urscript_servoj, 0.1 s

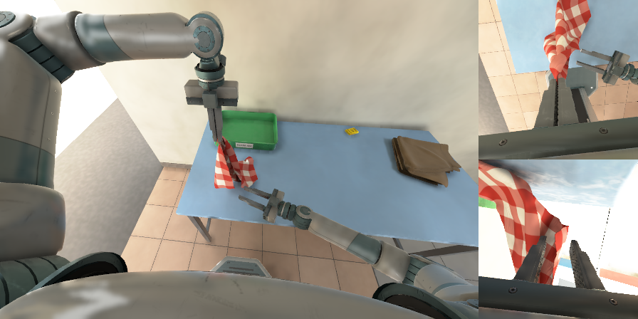R joints 16 41 -64 109 139 -6 71, 451 13 115, 39 91 -16, -92 39 0, 40. L joints 103 32 -91 115 109 -92 84, 492 108 419, -10 0 -99, 3 -100 0, 2. Torso joints 861. Base. Head 5 52. Camera 130 6 779, 61 5 -79, 9 -100 0
servoj([0.2707, 0.7115, -1.1245, 1.9023, 2.4227, -0.1073, 1.2455]) # right
rq_move(175) # right
servoj([1.8064, 0.5573, -1.5834, 2.0002, 1.9001, -1.6000, 1.4715]) # left
rq_move(250) # left
set_torso([0.861])
set_base([0.000, 0.000, 0.0000])
set_head([0.0885, 0.9092])

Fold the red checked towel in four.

servoj([0.2591, 0.7158, -1.1208, 1.9132, 2.4193, -0.1035, 1.2421]) # right
servoj([1.8040, 0.5628, -1.5754, 2.0233, 1.9023, -1.6016, 1.4429]) # left
rq_move(255) # left
set_base([0.000, 0.000, 0.0002])
